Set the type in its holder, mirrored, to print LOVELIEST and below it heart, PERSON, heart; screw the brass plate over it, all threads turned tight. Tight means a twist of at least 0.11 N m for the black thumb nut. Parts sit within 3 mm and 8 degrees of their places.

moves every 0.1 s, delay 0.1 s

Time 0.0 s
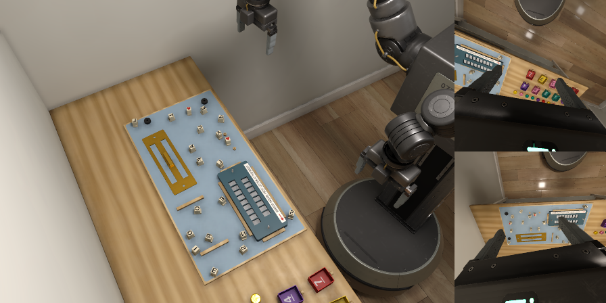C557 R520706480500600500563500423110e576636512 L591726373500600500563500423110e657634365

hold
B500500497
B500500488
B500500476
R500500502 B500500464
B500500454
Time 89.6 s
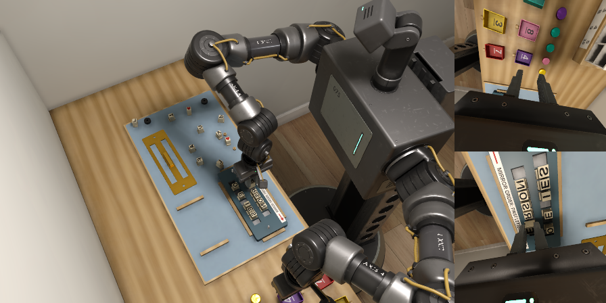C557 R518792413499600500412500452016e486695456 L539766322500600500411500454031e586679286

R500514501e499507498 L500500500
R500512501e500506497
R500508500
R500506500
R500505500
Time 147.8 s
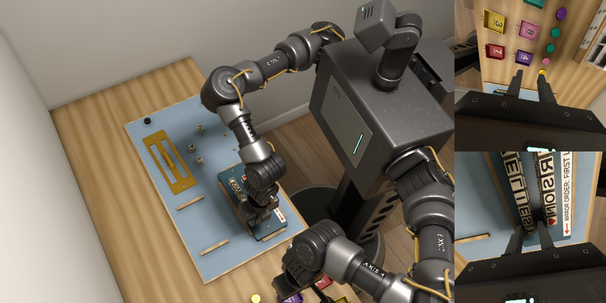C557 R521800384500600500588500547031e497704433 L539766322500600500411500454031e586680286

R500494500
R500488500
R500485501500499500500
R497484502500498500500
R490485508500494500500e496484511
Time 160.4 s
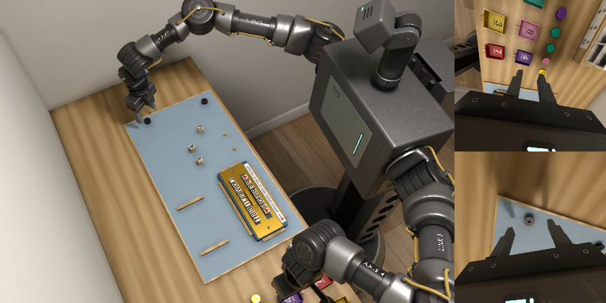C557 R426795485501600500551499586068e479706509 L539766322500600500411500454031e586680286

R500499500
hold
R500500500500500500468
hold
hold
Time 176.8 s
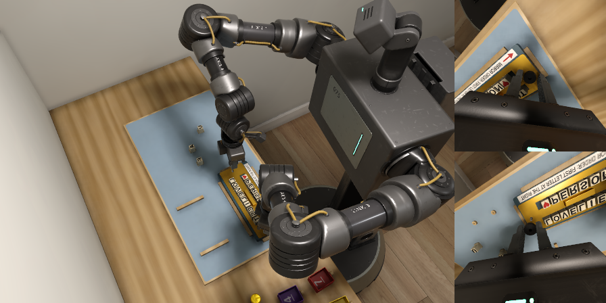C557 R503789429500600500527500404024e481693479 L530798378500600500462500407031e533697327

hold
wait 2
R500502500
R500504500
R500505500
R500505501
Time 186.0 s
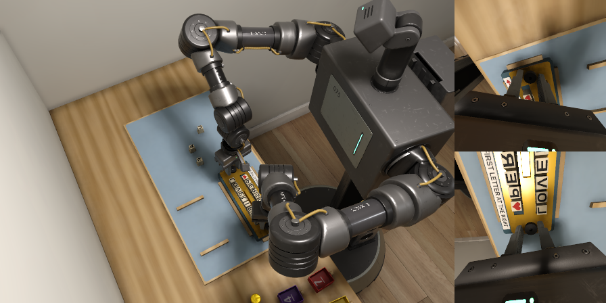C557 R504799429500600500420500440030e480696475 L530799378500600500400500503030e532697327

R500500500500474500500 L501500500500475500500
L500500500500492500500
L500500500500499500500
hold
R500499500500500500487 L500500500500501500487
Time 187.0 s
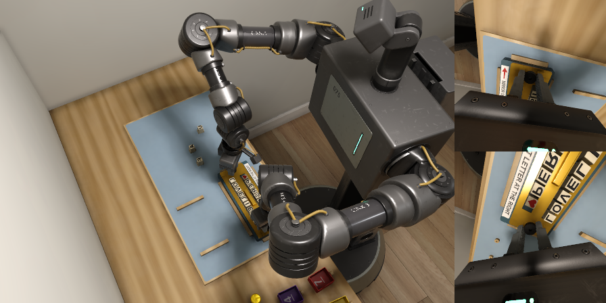C557 R503799429500600499463500407024e480696475 L530799378500600500413500451024e533697327

R500500501500548500500 L500500500500548501504
R500500501500554500500e500502500 L500500500500554501500e500496502
R500500501500555500500 L500500500500555500500
R500500501500556500500 L501500500500555500500
R500500501500556500500 L501500500500555501500
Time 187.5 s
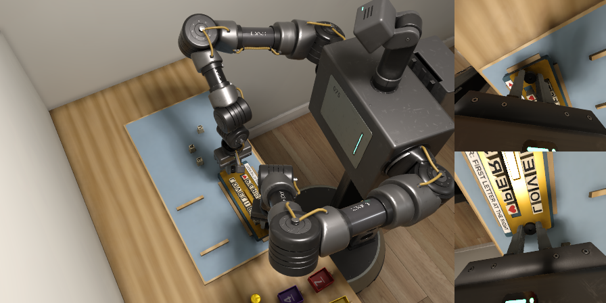C557 R503799429500600500411500454024e480697475 L530799378500600500402500520024e532696327

R501500501500556500500e500502500 L501500500500556500500e500497501
R501500501500555500500 L501500500500556500500
R501500501500556500500 L501500500500556500500
R501500501500556500500 L501500500500555500500e500496501
R501500501500555500500 L501500500500555500500
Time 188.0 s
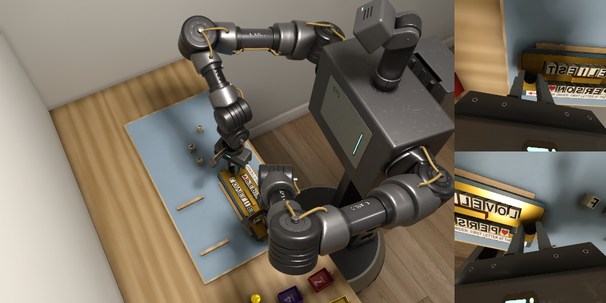C557 R503799429499600500415500553024e479699476 L530799378500600500467500594024e532696328

R501500501499555500500e499503502 L501500500500555500500
R501500501499556500500 L501500500500555500500
R501500501500555499500 L501500500500555500500
R501500501500556499500e499503502 L501500500500556500500e501497501
R501500500499556500500 L501500500500556500500
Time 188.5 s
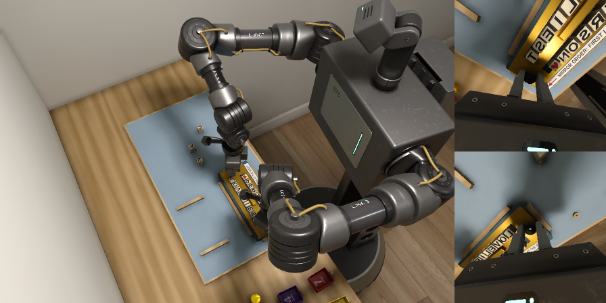C557 R503799429500600500512500599024e479701476 L530799378500600500571500570024e532695329

R501500500500556500500 L501500500500556500500
R501500500500555500500 L501500500500555500500e500497501
R501500500500555500500 L501500500500555500500
R501500500499555500500e499502502 L500500500500556500500
R501500500499556500500 L500500500500556500500
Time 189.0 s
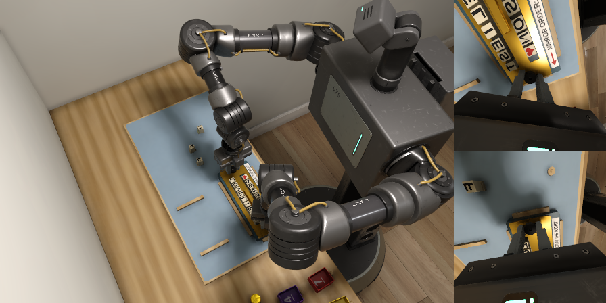C557 R503799429500600500587500549024e478704477 L530799378500600500599500484024e532693329

R501500500500555500500 L500500500500555500500e500497502
R501500500500555500500 L500500500500555500500
R501500500500547500500 L500500500500547500500
R501500500500525500500 L500500500500525500500
R500500500500508500500 L500500500500508500500
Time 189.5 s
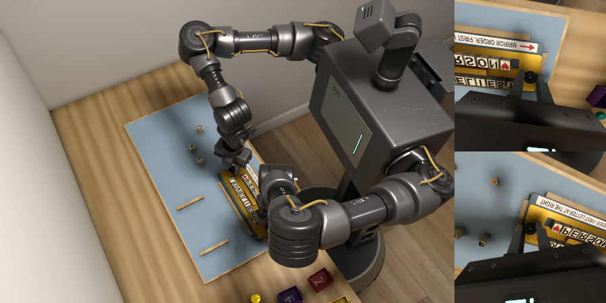C557 R503799429500600500584500445024e478706478 L530799378500600500531500405024e532692330

hold
hold
R500500500500500500510 L500500500500500500510
R500500500500500500507 L500500500500500500506
hold
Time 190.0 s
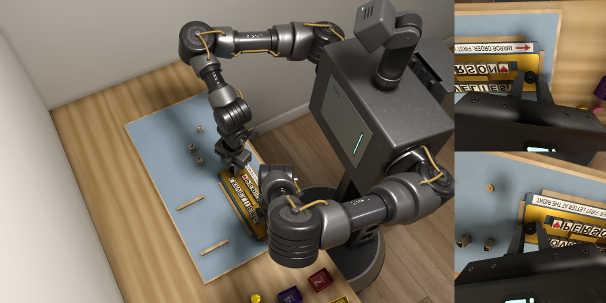C557 R503799429500600500580500439024e478706478 L530799378500600500524500403027e532692330

hold
R501500500500491500500 L500499500500491500500
R501500500500470500500e501495499 L500499500500470500500e500499500
R500500500500453500500 L501500500500453500500
R500499500500446500500 L501500500500446500500
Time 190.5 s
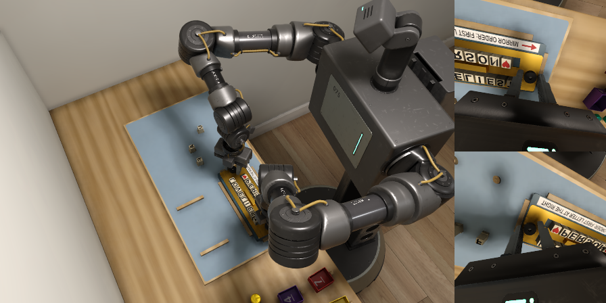C557 R503799429500600500594500465031e478705478 L530799378500600500551500414030e532692330

R500500500500444500500 L500500500500444500500e500501499
R500500500500445500500 L500500500500445500500
R500500500500445500500e502493497 L500500500500445500500
R500499500500445500500 L500500500500445500500
R500499500500444500500 L500500500500444500500e500501499
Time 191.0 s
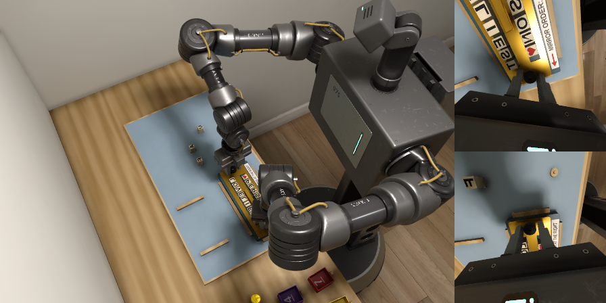C557 R503799429500600500584500554031e478703477 L530799378500600500599500490030e532693329

R500500500500445501500 L500500500500445500500
R500500500500445501500 L500500500500445500500
R500500500501445500500 L500500500500445500500e500501500
R500500500501445500500 L501500500500445500500
R500500500500445500500e501494499 L500500500500445500500
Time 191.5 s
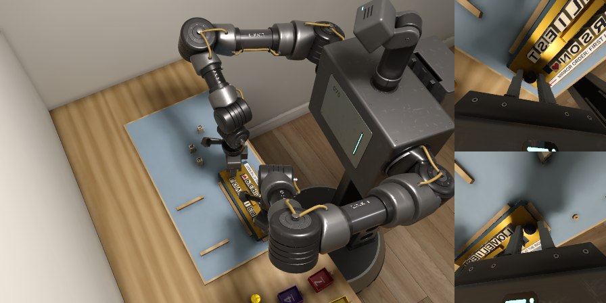C557 R503799429500600500496500600031e479701476 L530799378500600500559500581030e532695328

R500500500500444500500 L500500501500444500500
R500499500500445500500 L500500500500445500500e500501500
R500500500500445500500 L500500500500445500500
R500500500500445500500 L500499500500445500500
R500500500500445500500e501496499 L500500500500445500500
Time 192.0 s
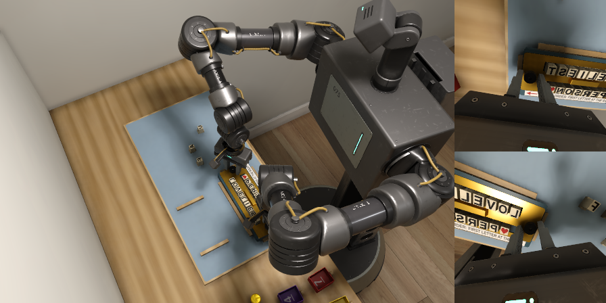C557 R503799429500600500408499538031e479699475 L530799378500600500452500588030e532696328

R500500500500445500500 L500500500500445500500
R500500500500445500500 L501500500500445499500e500500501
R501500500500444500500e502494498 L501500500500444499500
R501499500501445500500 L500500500500445500500
R500499500501445500500 L500500500500445500500
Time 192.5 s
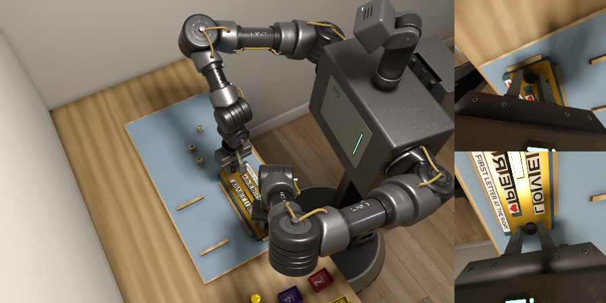C557 R503799429500600500420500440031e480697475 L530799378500600500400500503030e533696327

R500500500500453500500 L500500500500453500500
R500500501500474500500 L500500500500474500500
R500500501
hold
hold
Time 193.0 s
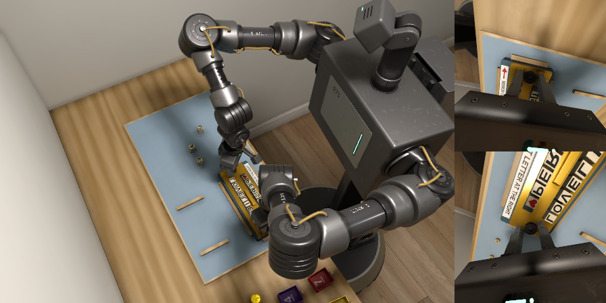C557 R503799429499600500462500407031e480696474 L530799378500600500413500451030e533698326

R500500500500500500487 L500500500500500500487
hold
R500500500
hold
hold
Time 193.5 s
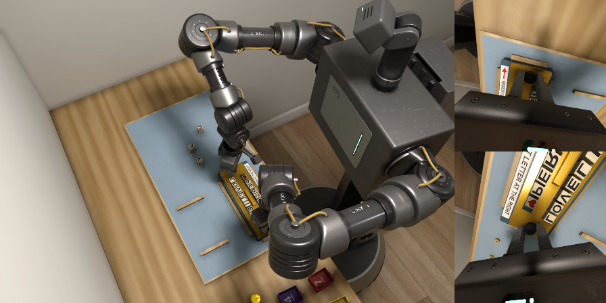C557 R503799429499600500462500407025e480696474 L530799378500600500413500451024e533698326

hold
R500500500500509499500 L500499500500509500504e500496502
R500500500500530499500 L500499500500530500500
R500500501500548500500e499500502 L500500500500548500500
R500500501500555500500 L500500500500555500500
R500500501500555500500 L501499500500555500500e500496503
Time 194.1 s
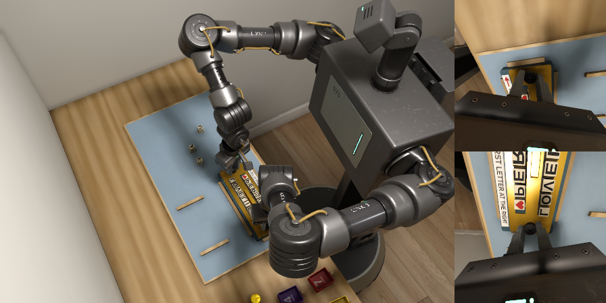C557 R503799429500600500429500429024e480696475 L530799378500600500401500489024e533697327

R501500501500555500500 L501499500500555500500
R501500501500555500500 L501500500500555500500
R501500501500556500500e499503501 L501499500500556500500e500497503
R501500501500556500500 L501499500500556500500
R501500501500556500500 L501499500500556500500
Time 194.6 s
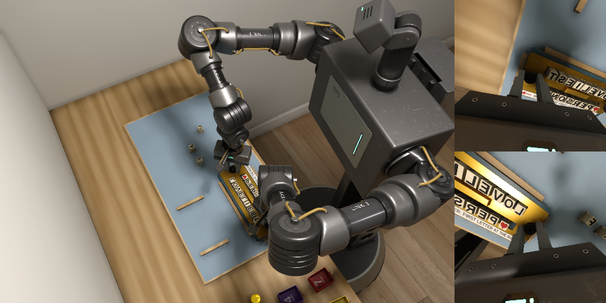C557 R503799429500600500403500524024e479699476 L530799378500600500439500580024e532696327

R501500501500555500500 L501499500500555500500e500497502
R501500501500554500500 L501499500500554500500
R501500501500556500500e499501502 L501499500500556500500
R501500500500555500500 L501499500500555500500
R501500500500555500500 L501499500500555500500e500496502
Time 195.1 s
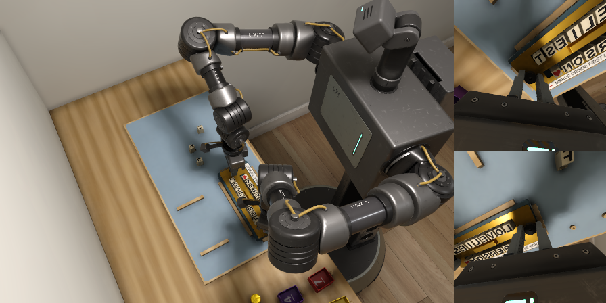C557 R503799429500600500482500598024e479701476 L530799378500600500547500588024e532695328

R501500500500555500500 L501499500500555500500
R501500500500556500500 L501499500500556500500
R501500500500556500500e499503502 L501499500501556500500e501497500
R501500500500555500500 L501499500501555500500
R501500500500555500500 L501499500500555500500
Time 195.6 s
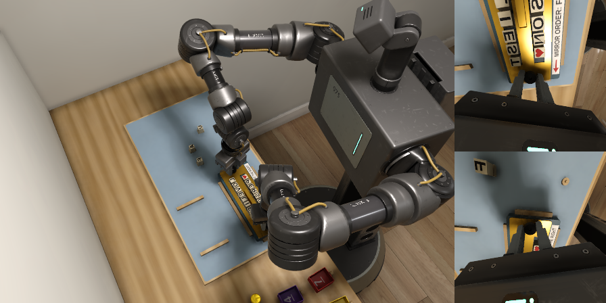C557 R503799429500600500575500566024e479703477 L530799378500600500600500504024e532694329

R501500500500555500500e499503501 L501499499500555500500e500497502
R501500500500555500500 L500499500500555500500
R501500500500555500500 L500499500500555500500
R501500500500556500500e500503501 L500499500500556500500e500497503
R501500500500547500500 L500499500500547500500
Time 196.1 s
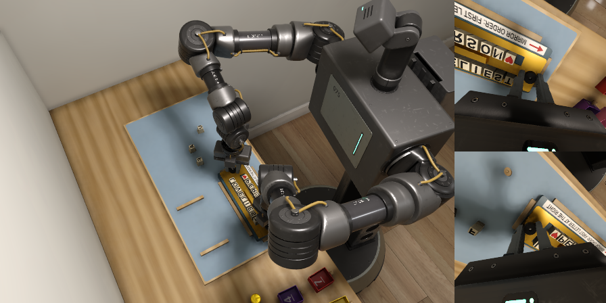C557 R503799429500600500595500469024e478705478 L530799378500600500555500417024e532693330

R501500500500526500500 L500499500500526500500
L500499500500508500500
hold
R501500500500500500500
hold
R501500500500500500510 L500499500500500500510
R501500500500500500506 L500499500500500500506
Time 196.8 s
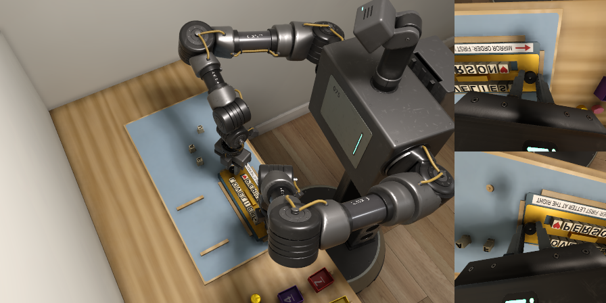C557 R503799429500600500580500439024e478706478 L530799378500600500524500403024e532692330

hold
hold
R499500500500491500500 L501500500500491500500
R499500500500470500500 L501500500500470500500
R500500500500452500500 L500500500500453500500e500501500
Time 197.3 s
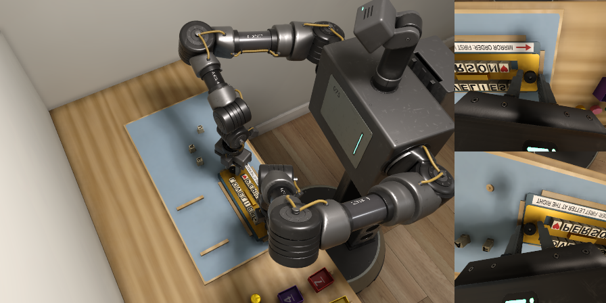C557 R503799429500600500583500444030e478706478 L530799378500600500530500404030e532692330

R500499500500446500500 L500500500500446500500
R500499500500445500500e501494498 L500500500500445500500
R500500500500444500500 L500500500500444500500
R501500500499444500500 L500500500500444500500e500501500
R500500500499445500500 L500500500500445500500
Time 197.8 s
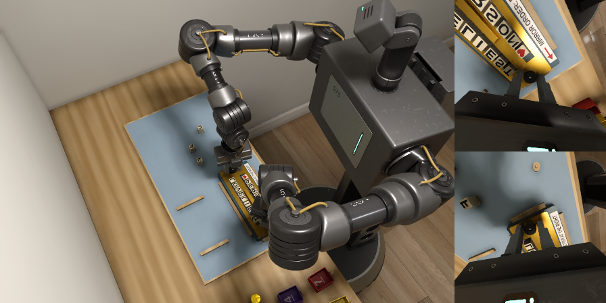C557 R503799429500600500597499526030e478704477 L530799378500600500592500460030e532694329

R500500500500444500500e501494498 L501500500500444500500
R500500500500445501500 L501500500500444500500
R500499500500444501500 L500500500500444500500e500500499
R500499500500444500500 L500500500500445500500
R500500500500445500500 L500500500500445500500
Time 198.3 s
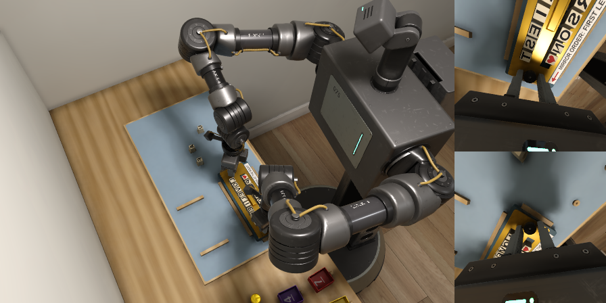C557 R503799429500600500517500599030e479702477 L530799378500600500574500567030e532694328

R500500500500445500500e501495498 L500500500500445500500
R500500500500445500500 L500500500500445500500
R500500500500444500500 L500500500500444500500e500500500
R500500500500444500500 L500500500500444499500
R500500500500445500500e501494498 L500499500500445499500
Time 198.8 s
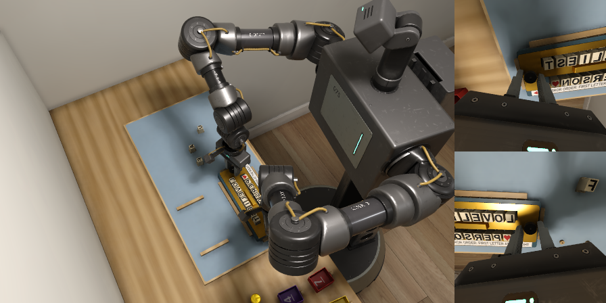C557 R503799429500600500424500565030e479700476 L530799378500600500481500598030e532696328

R500500500500445500500 L500499500499445500500
R500499500500445500500 L500500500499445500500e499500501
R501500500500445500500 L501501500500445500500
R501500500500444500500 L500500500500444500500
R500500500500444500500e502494498 L500500500500444500500e500501499
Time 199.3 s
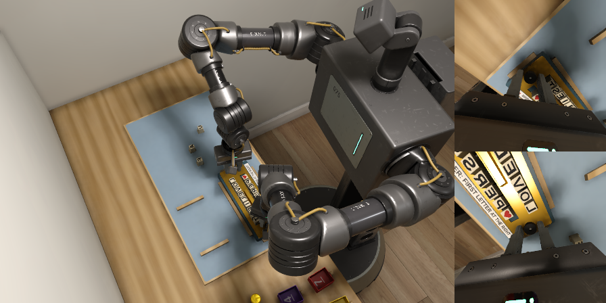C557 R503799429500600500402500478030e480698475 L530799378500600500410500544030e532697327

R500500500500445500500 L500500500500445500500
R500499500500453500500 L501500500500453500500
R500499500500475500500 L501500500500475500500
R500500500
hold
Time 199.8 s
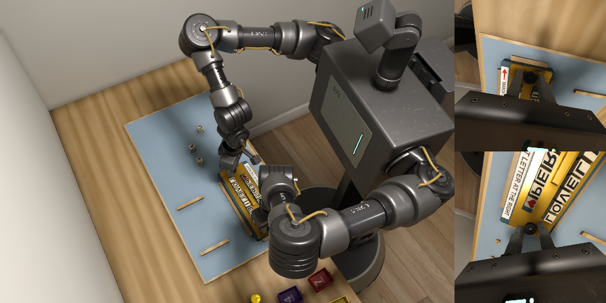C557 R503799429500600500462500408030e480696474 L530799378500600500412500452030e532698326

hold
R500500500500500500487 L500499500500500500487
hold
L500500500
hold
